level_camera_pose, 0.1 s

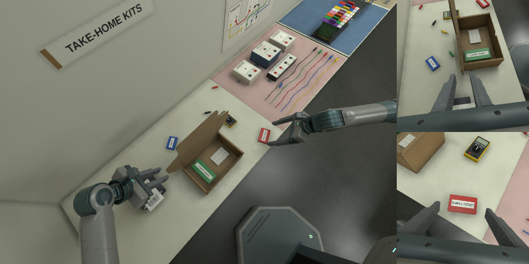R 323 810 362, -48 86 19, 37 0 93, 107. L -174 663 136, 39 83 40, 71 0 -70, 32. Base. Camera 867, -5 90 42, 100 5 0
R581702340452586519537500593107 L457666284539583540571500430032 B500500500

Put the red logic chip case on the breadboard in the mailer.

R578707342452586520537500593107
